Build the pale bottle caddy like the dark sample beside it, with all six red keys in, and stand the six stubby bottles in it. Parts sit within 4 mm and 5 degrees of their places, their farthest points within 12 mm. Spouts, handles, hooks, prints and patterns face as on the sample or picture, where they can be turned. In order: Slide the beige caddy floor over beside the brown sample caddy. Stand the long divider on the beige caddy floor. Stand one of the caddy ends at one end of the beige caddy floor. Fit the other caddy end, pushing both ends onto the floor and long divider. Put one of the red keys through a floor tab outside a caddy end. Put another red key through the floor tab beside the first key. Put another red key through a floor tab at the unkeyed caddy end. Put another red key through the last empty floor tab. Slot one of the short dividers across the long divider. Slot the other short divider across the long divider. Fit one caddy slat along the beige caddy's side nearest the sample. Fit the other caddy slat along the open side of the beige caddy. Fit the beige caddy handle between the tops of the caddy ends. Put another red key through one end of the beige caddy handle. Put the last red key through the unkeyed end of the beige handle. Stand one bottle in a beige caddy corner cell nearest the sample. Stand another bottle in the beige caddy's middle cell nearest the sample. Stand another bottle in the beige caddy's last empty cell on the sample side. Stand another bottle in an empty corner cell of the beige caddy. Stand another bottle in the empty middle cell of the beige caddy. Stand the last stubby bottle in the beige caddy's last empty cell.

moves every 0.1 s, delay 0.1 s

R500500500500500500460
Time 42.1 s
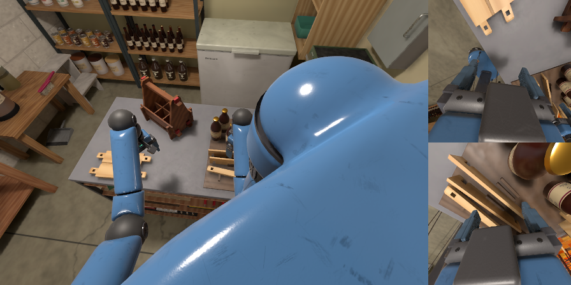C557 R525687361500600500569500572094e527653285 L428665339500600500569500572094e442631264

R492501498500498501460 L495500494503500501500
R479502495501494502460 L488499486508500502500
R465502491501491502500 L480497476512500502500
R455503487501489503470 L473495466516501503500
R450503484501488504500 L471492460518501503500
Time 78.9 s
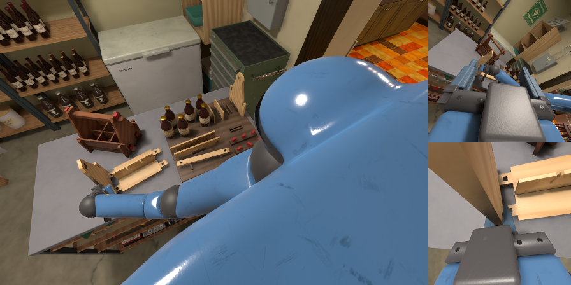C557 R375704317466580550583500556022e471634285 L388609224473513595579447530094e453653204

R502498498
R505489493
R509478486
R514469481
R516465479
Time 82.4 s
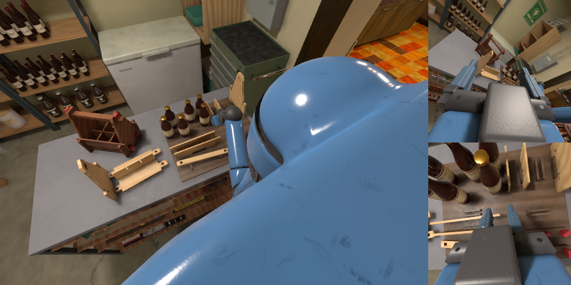C557 R503683405472580554589501546034e526653295 L388609224473513595579447530094e453654204

R543501534
R543502534
R543502534500502500500
R542503534
R539503532
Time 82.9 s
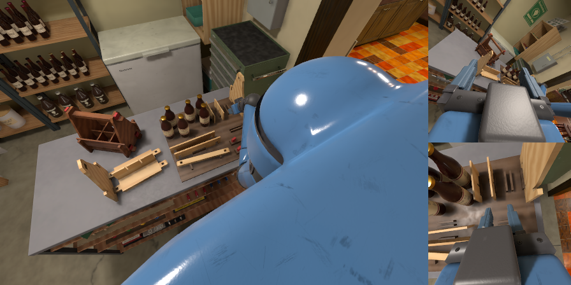C557 R527684424473580554590501544034e531648313 L388609224473513595579447530094e453654204

R535503529500501500500
R527503522
R518502515500501499500
R510500508
hold
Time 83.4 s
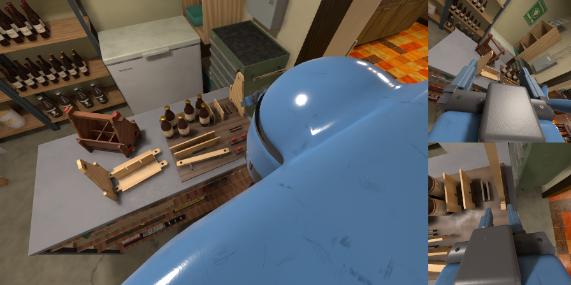C557 R543686438474580554591501542034e539640328 L387609224473513595579447530094e452653204

R500500500
hold
hold
hold
R498506504
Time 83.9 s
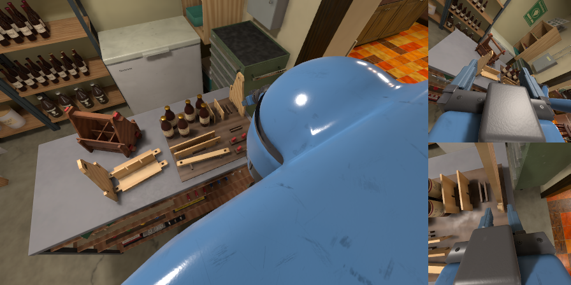C557 R544686438475580555591500542034e539640329 L388609224473513595579447530094e453654204

R496513509
R495515511
R495515511
R495514511
R495515510
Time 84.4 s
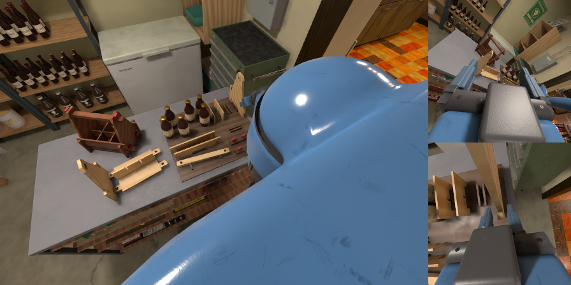C557 R542693443475580554591500542034e539637333 L388609224473513595579447530094e453654204

R495515510
R496514509
R496513509
R496512508
R497507505
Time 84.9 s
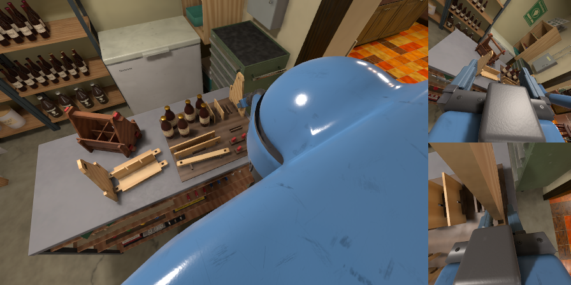C557 R539701449475580555591500542034e539631341 L388609224473513595579447530094e453654204

hold
hold
R501499499500501500466
hold
R500500500
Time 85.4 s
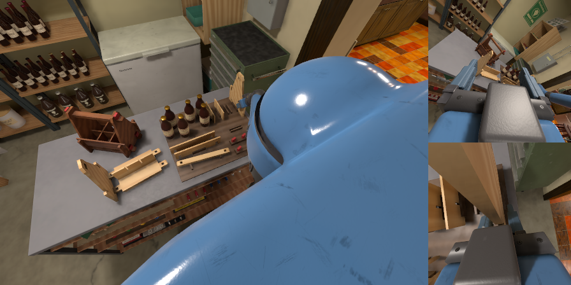C557 R539702450475580555591500541034e539629344 L388609224473513595579447530094e453654205

hold
hold
hold
R500498500
R500492500
R500485500
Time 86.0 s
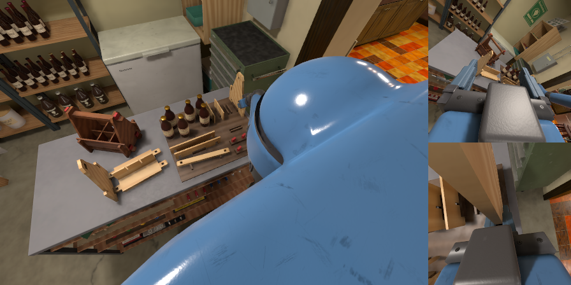C557 R539702450475580555591500541016e539629343 L388609224473513595579447530094e453653204

R500483500
R500484500
R500490499
hold
hold
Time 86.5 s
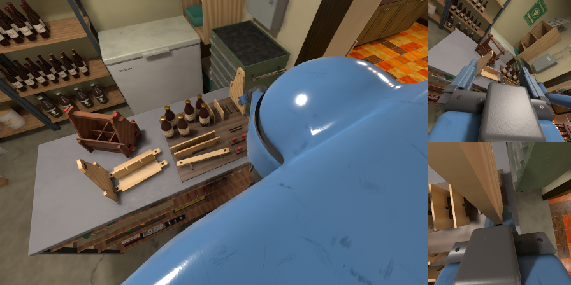C557 R539695450475580554591500541016e539631341 L388609224473513595579447530094e453654204

hold
R493489496501499500500 L492506509497501502460
R484478490 L484513520494501503460
R476470483501499501500 L479519530491501504460
R471465479 L477524537489500504500
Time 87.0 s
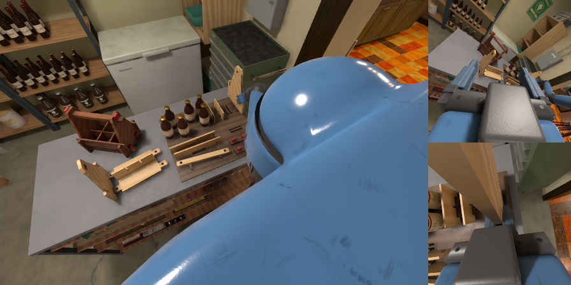C557 R534689446475580555591500542016e536634337 L383613231473518595581451532094e452653204

R468464477 L478527541488499504500
R467465477501499501500 L481529542487499504460
R467467475501498501500 L484531542487499504466
R466469474 L485532541487499503500
R464471472501498501500 L489533540487499503500
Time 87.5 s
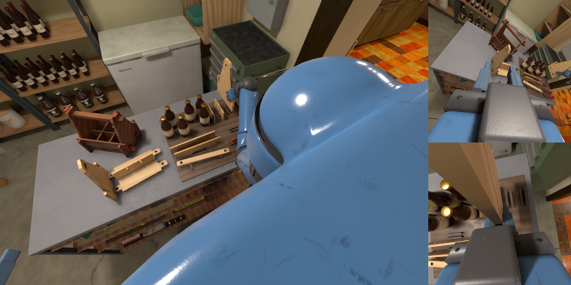C557 R517670433473579555590500544016e530643324 L372629254471538588584466542035e454653204

R463474470 L493534540488499503500
R462477469501498501500 L497536541489499503500
R462479468501498501500 L500536540489499503500
R461482468501497501500 L504537539490498503500
R461485467501497501500 L506538538490498502500
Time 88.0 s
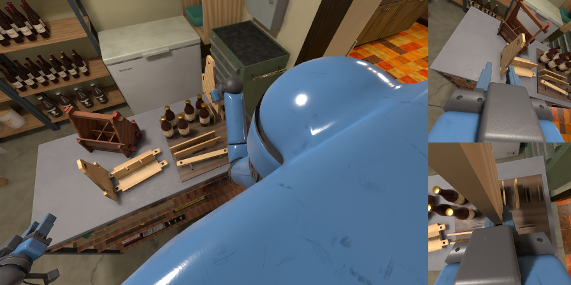C557 R497657417471578556589500546016e524648314 L369648276467554577585481549034e454653204

R461487466501497501500 L509539537491498502500
R460488466500497501500 L510538536492499502500
R460491466500497501500 L511539535492499502500
R459494465501497501500 L511539535492498502500
R460497465501497501500 L511537533493498501500
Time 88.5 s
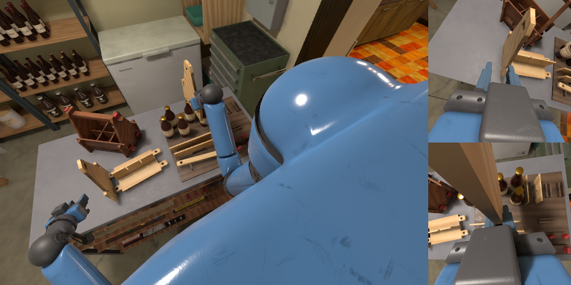C557 R475652398468577555586501551016e519650305 L374670297463565566584493554034e452653204

R460499465500497501500 L511533529493499501500
R461502465500496502500 L509526522495499501500
R462506465 L507518515497499501500
R464512466500497501500 L504509508
R466517468500497501500
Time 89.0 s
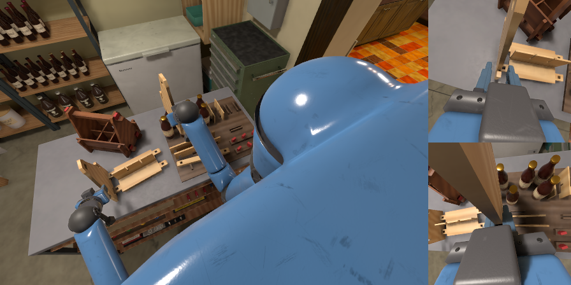C557 R454653378464576553584502555016e517652296 L379684309460570559582500557034e448653210

R472527471
R478536475500499500500
R484543480
R489547484499499499500
R493550487499500499500
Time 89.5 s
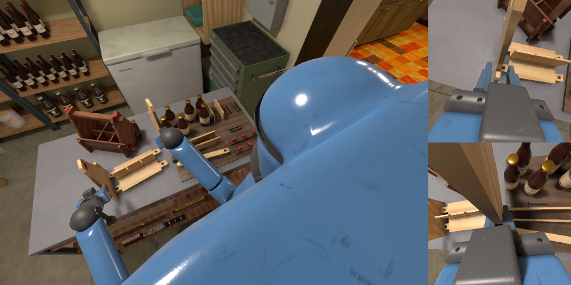C557 R441673365463577552582501557016e521653288 L379684310460570559583500556034e448653210

R495550489499501499500
R497547491
R499542493499500499500
R501532495
R501521497500501499500
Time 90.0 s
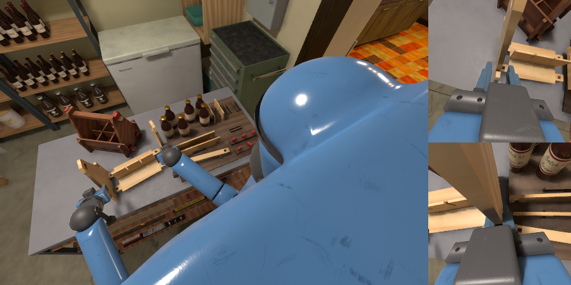C557 R438699360465579550583501556016e524653284 L379684310460570559583500556034e448653210

R500511498
R500503499500500500500
hold
hold
hold
L498506506
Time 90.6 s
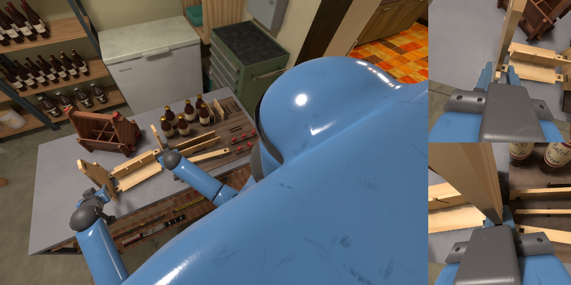C557 R438703359466580550583500556016e524653284 L379684310460570559583500556034e448653210

L494512512499500500500
L492514514
R499500500 L492515514
R497502498 L491515513
R495503496 L491515512
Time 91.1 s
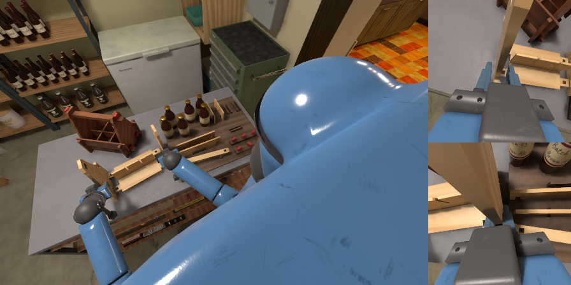C557 R438703359466580550583500556016e524653284 L376691315460571558583500556034e445652216

R495501495 L492514511
R495500496 L494511510
R496499497500499500500 L497507505
R498499499
R500499500
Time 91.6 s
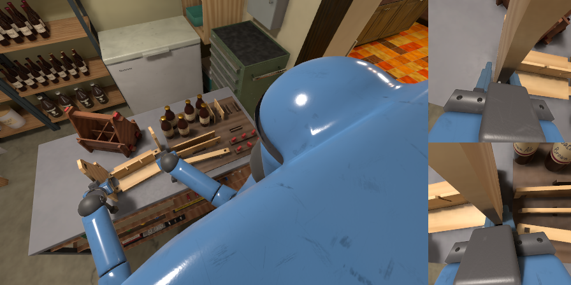C557 R436704357466580550583500556016e523653285 L372697321460571558583500556034e441651221

L501499499500500500466
hold
hold
hold
hold
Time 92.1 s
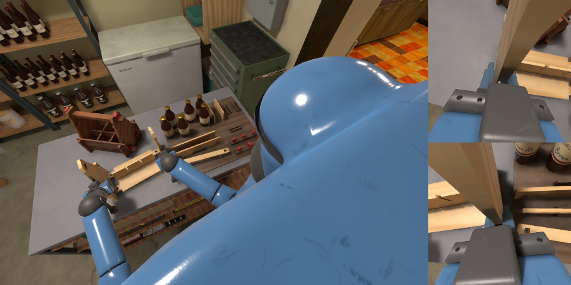C557 R436704357466580550583500556016e523653285 L372697321460571558583500556019e441651221

hold
R500499499 L501500501
R496499497500500501500 L504500503501501499500
R492499494500499502500 L508500506501502497500
R488499492499497503500 L512500508502502496500
R486499491497496505500 L514500509504502494500
